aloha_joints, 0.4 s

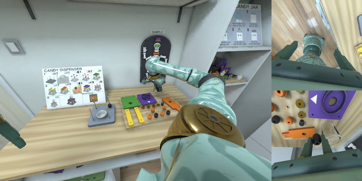R joints 109 105 -91 105 117 -135 -20, 289 -656 138, -16 -38 -91, 92 -40 1, 26. L joints 141 15 -100 98 161 -105 111, 411 18 285, 0 0 -100, 0 -100 0, 110. Torso joints 262. Base. Head -60 32. Camera 143 -78 478, 43 -73 -53, -86 -51 0
[2.454, 0.263, -1.754, 1.708, 2.809, -1.827, 1.936, 1.00, 1.901, 1.830, -1.586, 1.841, 2.039, -2.352, -0.353, 0.23, 0.262, 0.000, 0.000, 0.000, -1.039, 0.555]

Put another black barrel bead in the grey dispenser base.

[2.454, 0.264, -1.754, 1.708, 2.809, -1.827, 1.936, 1.00, 1.812, 1.621, -1.494, 1.902, 2.184, -2.456, -0.145, 0.15, 0.262, 0.000, 0.000, 0.000, -1.039, 0.555]
